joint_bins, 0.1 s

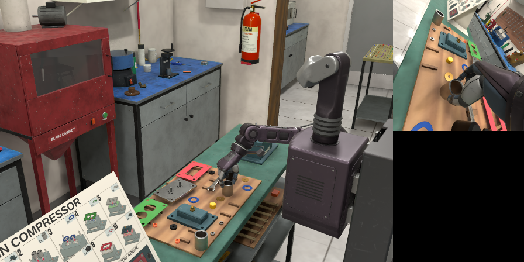R joints 39 62 -44 118 84 -64 -22, 418 -166 52, 0 1 -100, 41 91 1, 22, tips 13 15 104, 13 62 105, 5 37 57, -8 33 51, -18 33 46. Torso joints 661. Base. Camera -202 885 775, 54 -75 -39, -81 -59 0

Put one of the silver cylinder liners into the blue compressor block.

128 128 128 128 128 128 128 23 128 128 128 128 128 128 128 128 128 128 128 127 127 128 127 128 128 128 128
